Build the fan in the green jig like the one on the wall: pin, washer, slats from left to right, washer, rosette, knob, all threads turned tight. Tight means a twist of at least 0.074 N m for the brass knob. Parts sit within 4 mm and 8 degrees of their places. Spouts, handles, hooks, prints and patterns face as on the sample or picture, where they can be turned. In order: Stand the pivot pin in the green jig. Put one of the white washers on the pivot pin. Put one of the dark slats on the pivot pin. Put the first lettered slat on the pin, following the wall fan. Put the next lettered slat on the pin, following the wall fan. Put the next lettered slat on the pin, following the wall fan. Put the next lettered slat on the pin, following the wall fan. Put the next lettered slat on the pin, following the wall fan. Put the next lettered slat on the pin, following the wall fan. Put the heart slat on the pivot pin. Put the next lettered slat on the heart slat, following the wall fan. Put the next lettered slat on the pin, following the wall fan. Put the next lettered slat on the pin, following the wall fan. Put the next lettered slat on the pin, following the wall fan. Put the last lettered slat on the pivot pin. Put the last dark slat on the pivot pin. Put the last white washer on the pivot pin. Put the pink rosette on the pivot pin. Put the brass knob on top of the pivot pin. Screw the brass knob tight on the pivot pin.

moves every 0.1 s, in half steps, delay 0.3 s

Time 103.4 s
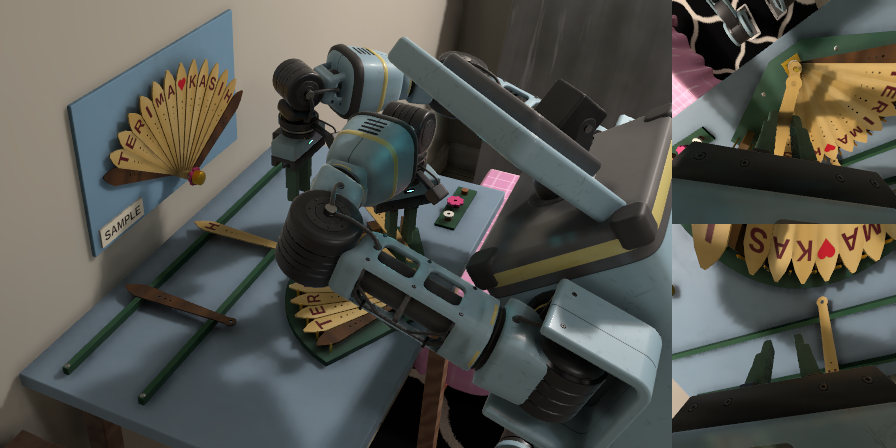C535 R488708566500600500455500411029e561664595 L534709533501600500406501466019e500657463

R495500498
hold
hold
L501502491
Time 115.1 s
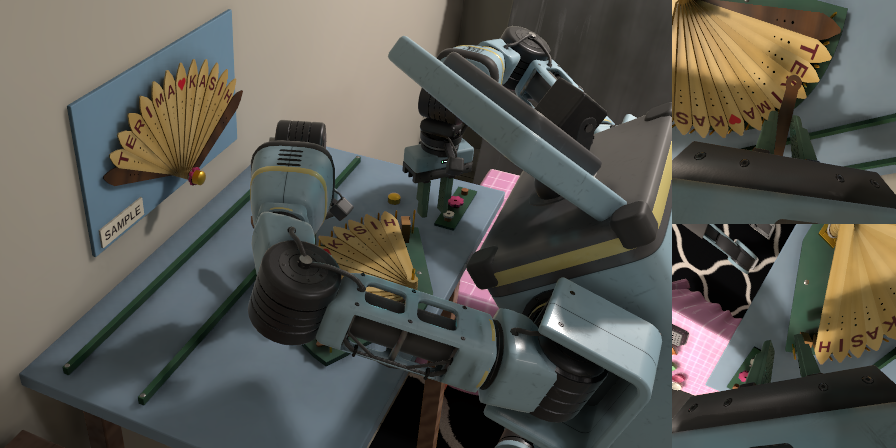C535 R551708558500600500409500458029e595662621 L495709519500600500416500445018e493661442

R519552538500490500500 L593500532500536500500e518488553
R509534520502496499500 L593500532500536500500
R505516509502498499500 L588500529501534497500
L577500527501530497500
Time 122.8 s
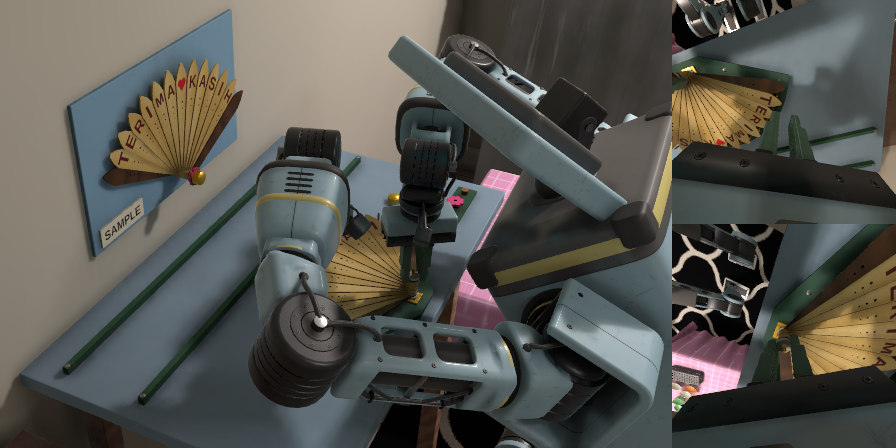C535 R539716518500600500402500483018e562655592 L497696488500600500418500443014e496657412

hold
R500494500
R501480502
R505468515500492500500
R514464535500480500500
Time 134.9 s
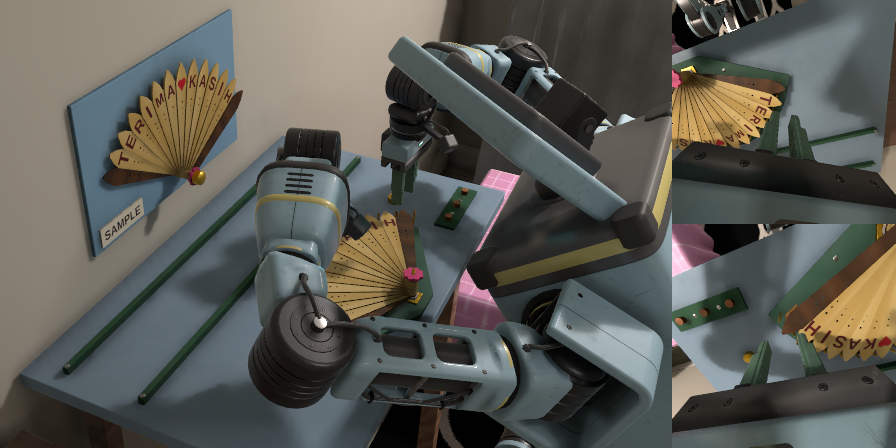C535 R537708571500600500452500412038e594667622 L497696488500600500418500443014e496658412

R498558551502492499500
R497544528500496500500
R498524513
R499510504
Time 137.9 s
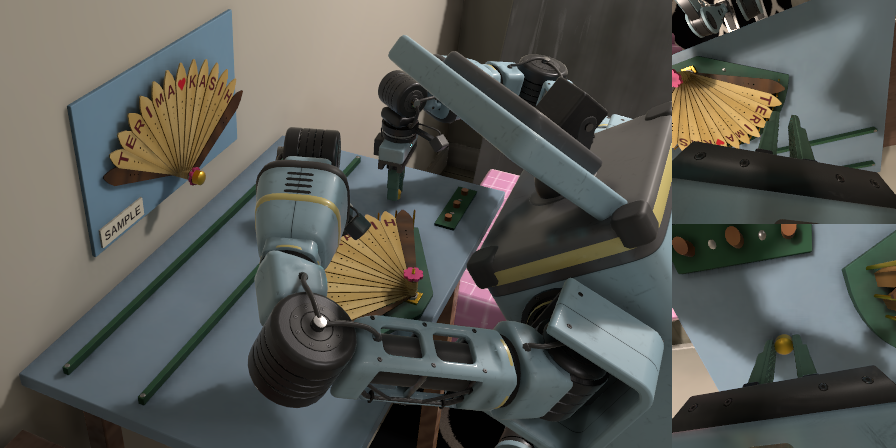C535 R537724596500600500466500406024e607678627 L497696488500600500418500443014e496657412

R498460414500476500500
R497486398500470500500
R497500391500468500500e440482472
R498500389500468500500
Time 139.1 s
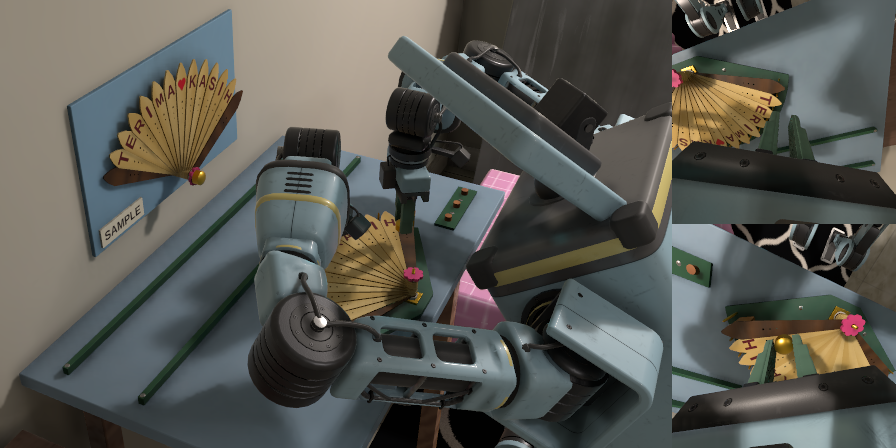C535 R536707540501600501520500402024e574664609 L497696488500600500418500443014e496658412

R498500433500482500500e464492449
R499500460498488501500e481494470
R499500484e494496489
R499500496500498500500
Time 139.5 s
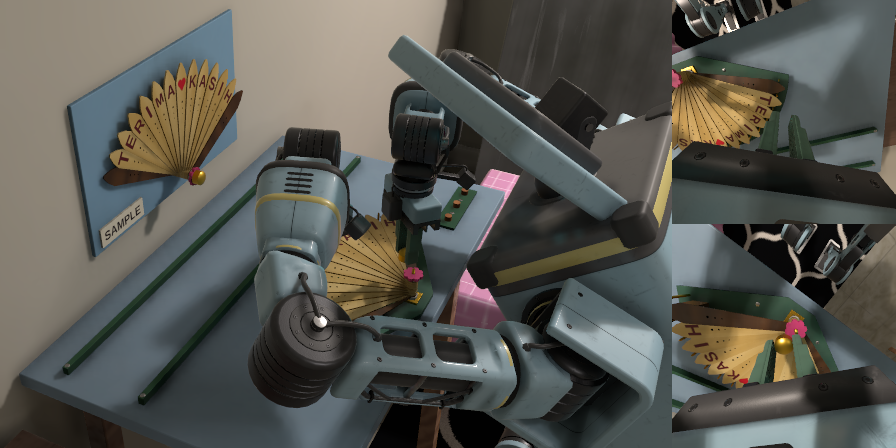C535 R536708520500600501539500408024e561663594 L497696488500600500418500443014e496657412

R500500500
hold
L500500500
hold
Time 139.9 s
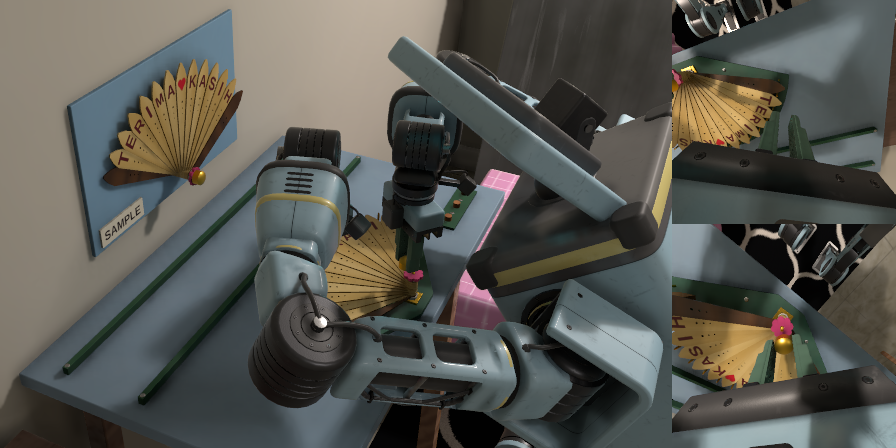C535 R536708516500600500542500409024e558661590 L497696488500600500418500443014e496658412

hold
R505502502
R510504505
R515506507
R515510507
R510512505
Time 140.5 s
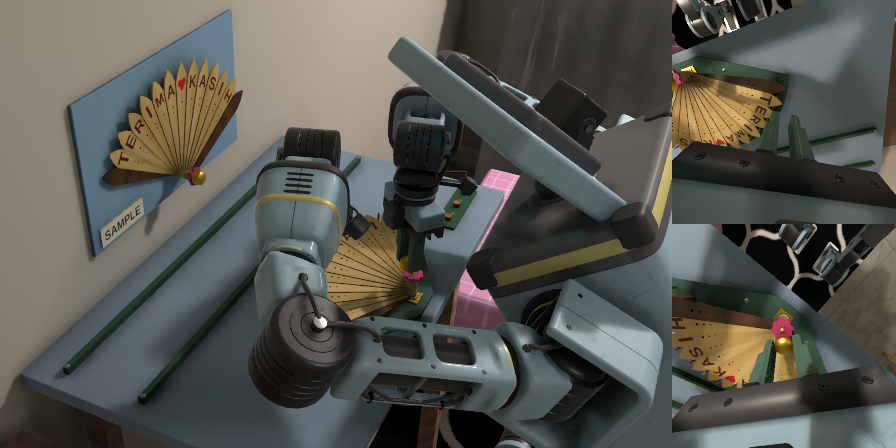C535 R537708516500600500542500409024e558661590 L497696488500600500418500443014e496658412

R503510501
R500510500
R500508500
R500504500
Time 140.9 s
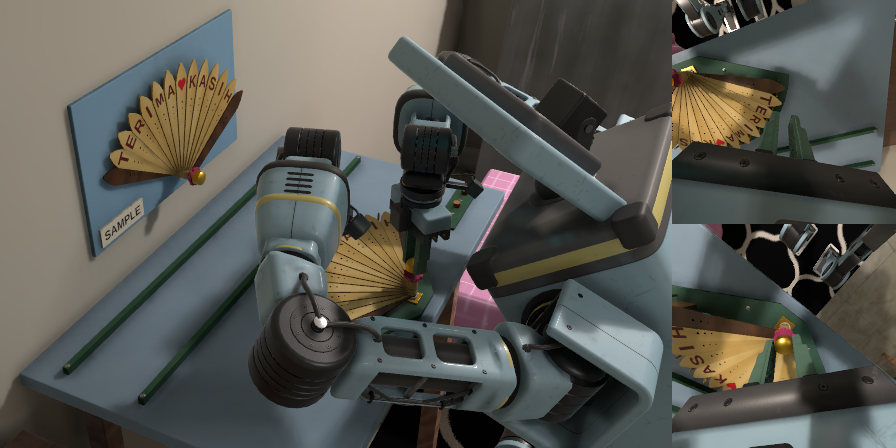C535 R539710518500600500542500409024e559663592 L497696488500600500418500443014e496658412

hold
hold
R500504500500542500500
R500504500501586502500
R500504500501604502500e508472497
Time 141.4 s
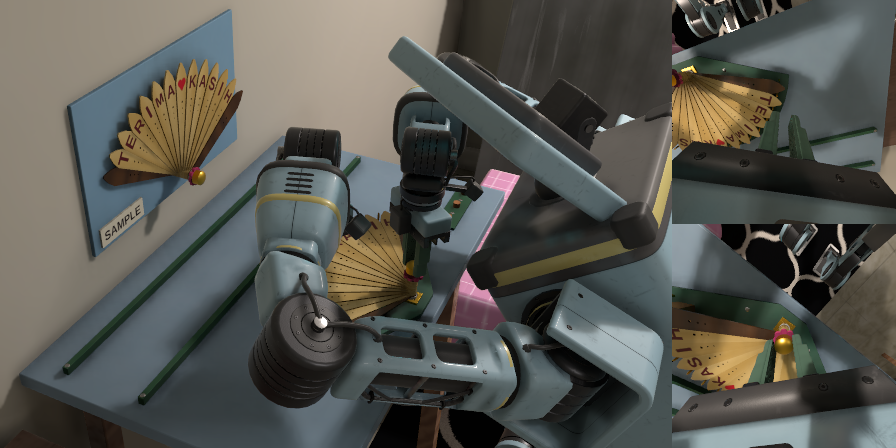C535 R539711518500600500542500409024e559663592 L497696488500600500418500443014e496658412

R500504500500606500500
R498504501500604500500
R498502501500604500500e508476499
R500502500500606500500
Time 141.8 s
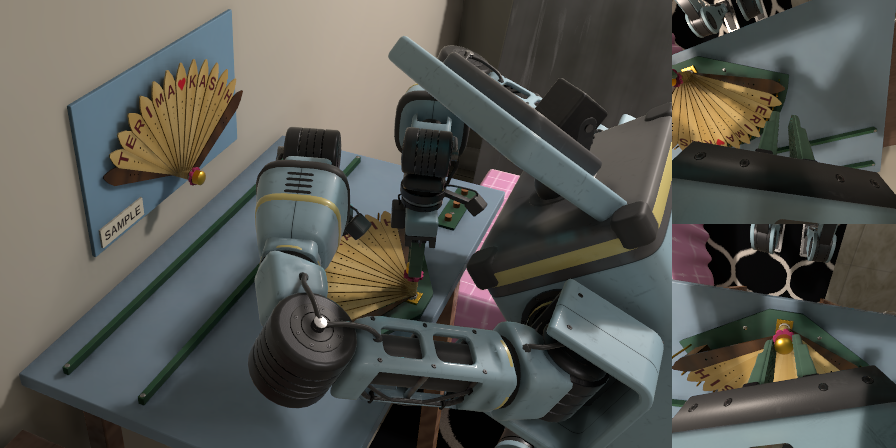C535 R539711518500600500485500401024e560660592 L497696488500600500418500443014e496658412

R500502500501606502500e512468498
R500502500501604502500
R500502500500604500500
R500502500500604500500e511470494
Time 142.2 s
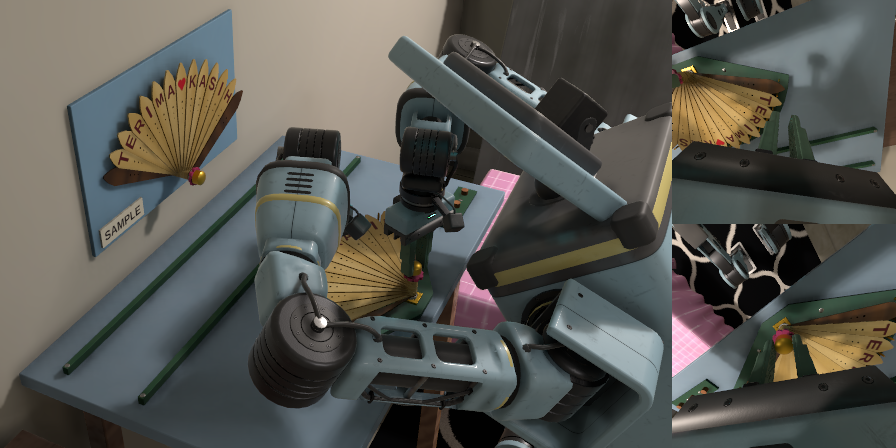C535 R539711518500600500420500440024e562655592 L497696488500600500418500443014e496658412

R500502500500604500500
R500502500500604500500e504490499
R500502500500604500500
R501502502500604500500e499506503
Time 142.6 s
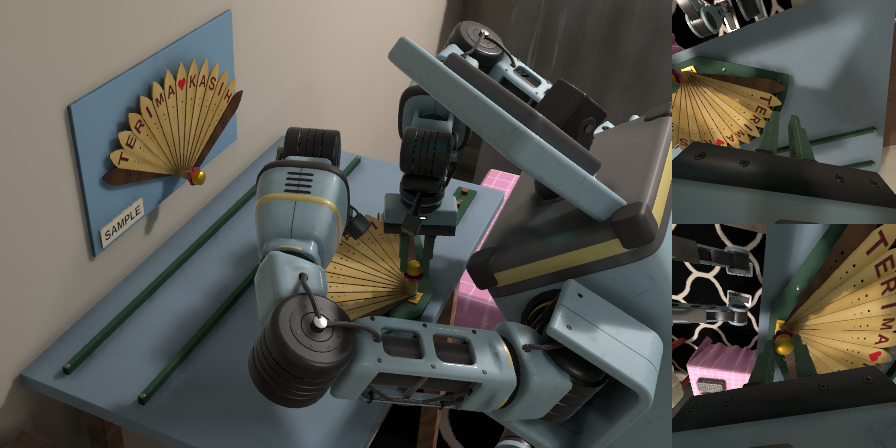C535 R539711518500600500401500513024e564649590 L497696488500600500418500443014e496658412

R500502500500604500500
R500502500500604500500e498504501
R500502500500604500500e498504501
R500502500500604500500e500498500
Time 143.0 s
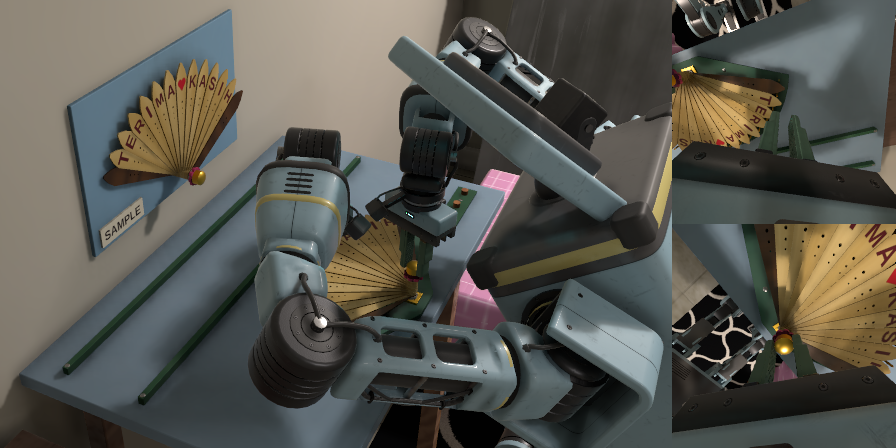C535 R539711518500600500438500578024e565647590 L497696488500600500418500443014e496658412

R500502500500604500500e499504503
R500502500500604500500
R500502500500604500500e498504501
R502502499500602500500
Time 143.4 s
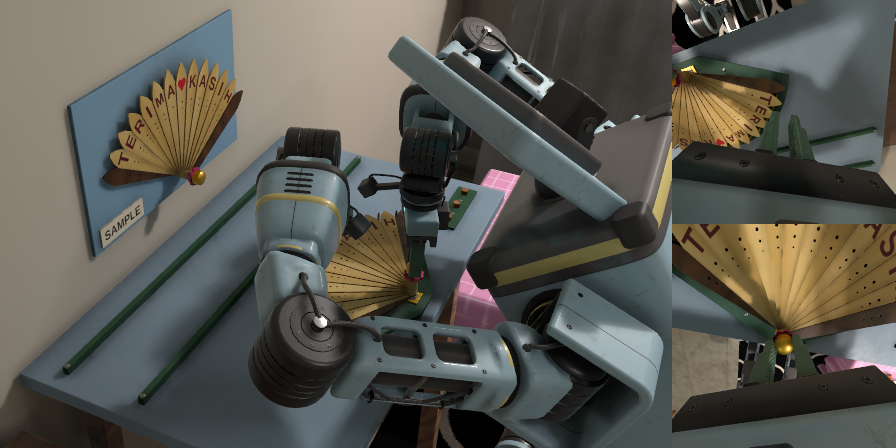C535 R539711518500600500510500600024e565647590 L497696488500600500418500443014e496657412

R500502500500602500500
R500502500500604500500
R500502500500598500500
R500502500500562500500
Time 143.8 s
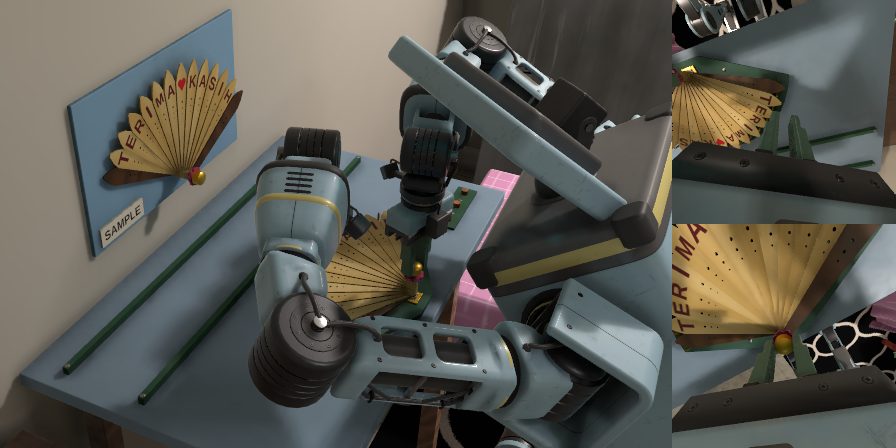C535 R539711518500600500576500565024e565647590 L497696488500600500418500443014e496657412

R500502500500524500500
hold
hold
R499502498500494500510
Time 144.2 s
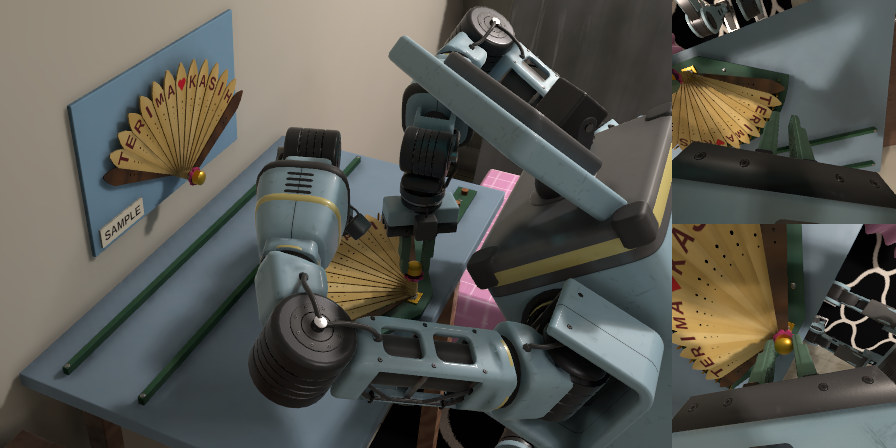C535 R539711518500600500599500515024e567641589 L497696488500600500418500443014e496657412

R499502498500484500509
R500502500500446500500
R500500500500410500500
R500500500500392500500
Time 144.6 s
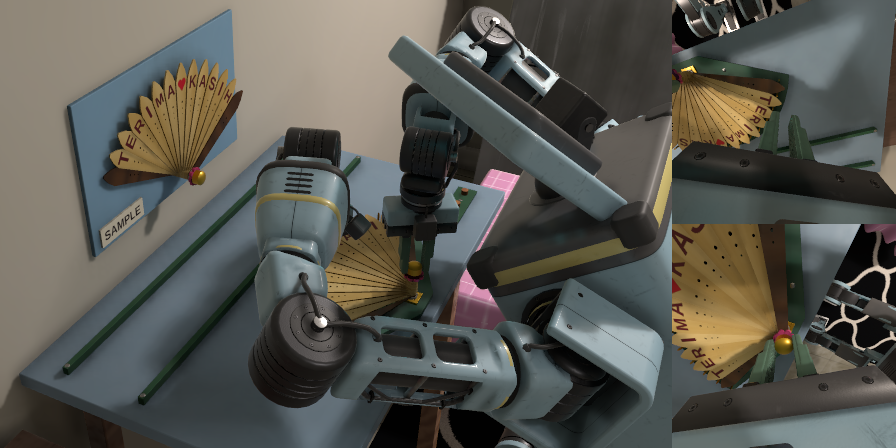C535 R539711518500600500599500516031e567641588 L497696488500600500418500443014e496657412

R500500500500388500500
R500500500500386500500
R500500500500386500500e491526505
R500500500500388500500
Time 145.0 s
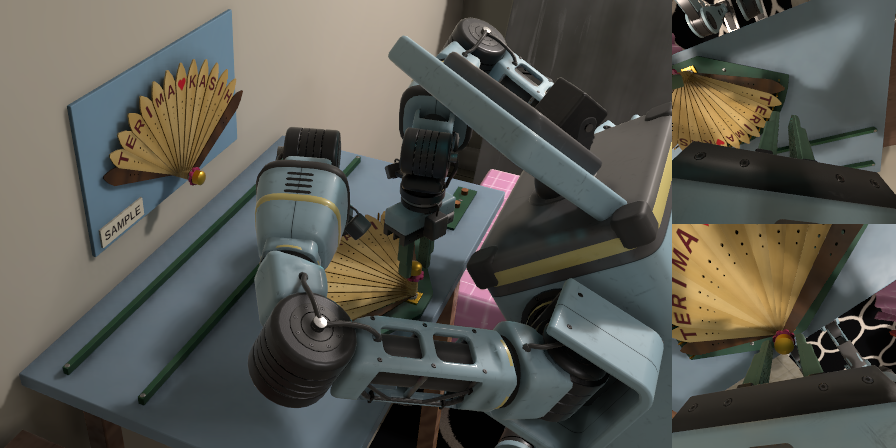C535 R539711518500600500569500573033e565647590 L497696488500600500418500443014e496657412

R500500500500388500500
R498502501500388500500
R498502501502390499500
R500500500502388499500e492522501
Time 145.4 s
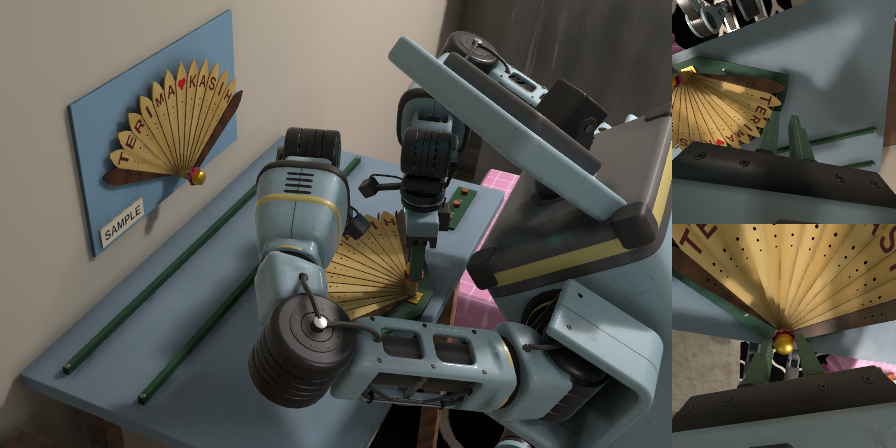C535 R539711518500600500492500600033e562654592 L497696488500600500418500443014e496658412

R502500499500388500500
R500500500500388500500
R500500500500388500500
R500500500500388500500e494524500
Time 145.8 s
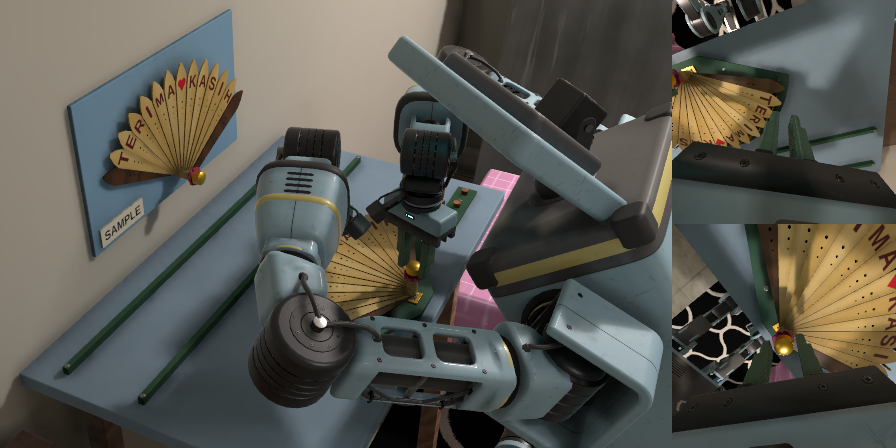C535 R539711518500600500421500561033e560660592 L497696488500600500418500443014e496658412

R500502500500388500500
R500500500500388500500
R500500500502386499500e496516499
R500500500502386499500
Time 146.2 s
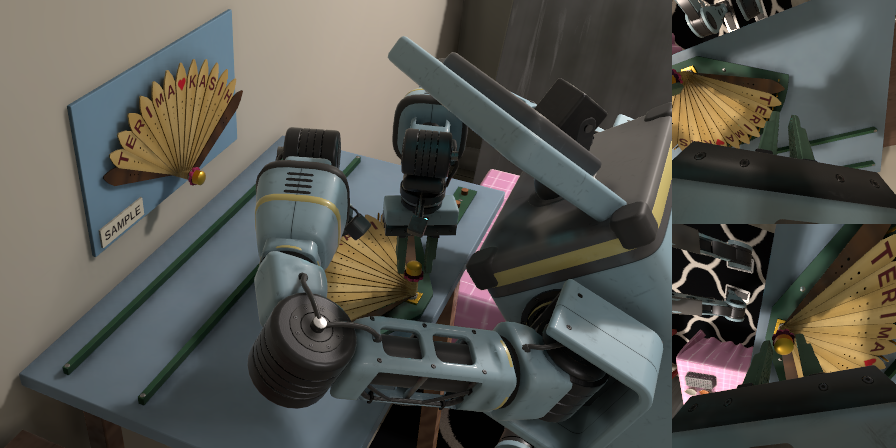C535 R539711518500600500401500483033e558666592 L497696488500600500418500443014e496658412

R500502500502388499500
R500502500499390498500
R500500500499396498485
R500500500500436500500e500500500
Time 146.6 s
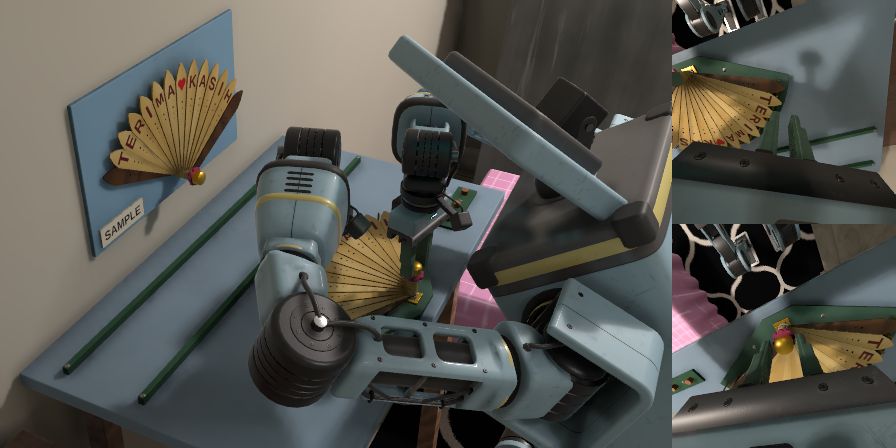C535 R539711518500600500447500415033e557670592 L497696488500600500418500443014e496657412

R500500500501490502500e505476502
R500500500500548500500e510458505
R500500500500590500500
R500500500500610500490
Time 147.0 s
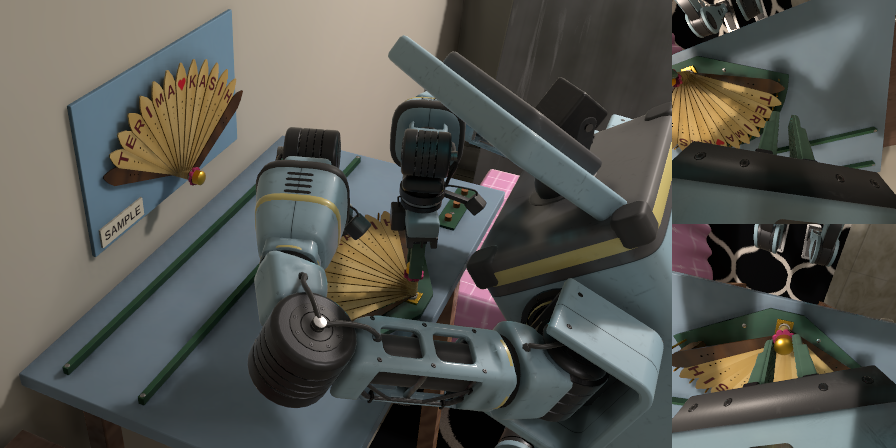C535 R539712518500600500502500400024e556674591 L497696488500600500418500443014e496657412

R500500500500612500500
R500500500500612500500e506476500
R500500500499612503500
R500500500501612502500e510472503
